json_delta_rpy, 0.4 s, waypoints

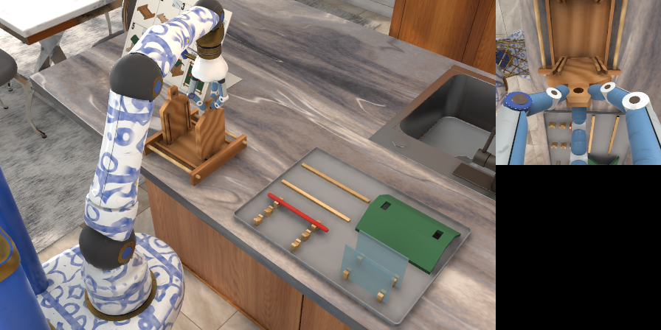R 513 152 1118, -1 1 -100, 88 -47 -2, 17, tips 0 -21 146, 19 10 145, -6 4 140. Base. Camera -276 -690 1941, 55 50 -67, 67 -74 0

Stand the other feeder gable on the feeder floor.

{"arm": {"position": {"x": -2.0, "y": -0.1, "z": -5.4}, "rotation": {"roll": 0.0, "pitch": 0.0, "yaw": -1.5}, "grip": 0.01, "thumb": {"thumb_x": 0.0, "thumb_y": 26.2, "thumb_z": -14.1}, "index": {"index_x": -24.8, "index_y": -28.6, "index_z": -24.0}, "middle": {"middle_x": 7.1, "middle_y": -4.9, "middle_z": -4.1}}, "base": {"forward": 0.0, "left": -0.1, "turn_left": 0.0}}
